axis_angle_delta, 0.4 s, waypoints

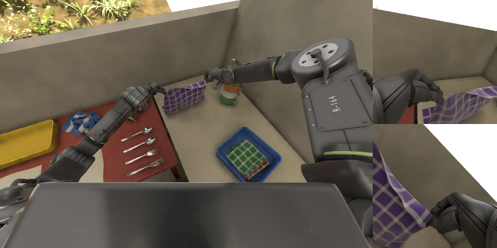R 700 -121 996, 34 14 -93, 79 50 36, 0, tips 13 36 103, 20 45 105, 5 45 104, -8 36 47, -18 35 42. L 587 121 1021, 34 -65 -68, -89 -46 0, 0, tips 13 -36 106, 21 -41 105, 6 -39 106, -8 -36 47, -18 -35 43. Base. Head 0 60. Camera 122 0 1492, 50 0 -87, 0 -100 0

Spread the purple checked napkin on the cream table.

right position: -2.1 -1.0 -2.3; rotation: -0.46 0.89 -0.01 3.2; thumb: 0.1 1.3 -0.6; index: -0.2 -0.8 -0.3; middle: 0.0 -0.5 -0.2; ring: 0.0 0.0 0.1; little: 0.0 0.0 0.0
left position: -2.2 -1.1 -2.4; rotation: 0.61 0.22 -0.76 5.4; gripper: 0.0; thumb: 0.2 -2.7 -1.1; index: -0.4 1.1 -0.5; middle: -0.3 1.1 -0.8; ring: -0.1 0.1 0.0; little: 0.0 0.0 0.0
base: 0.0 0.0 0.0
head: 0.1 0.0
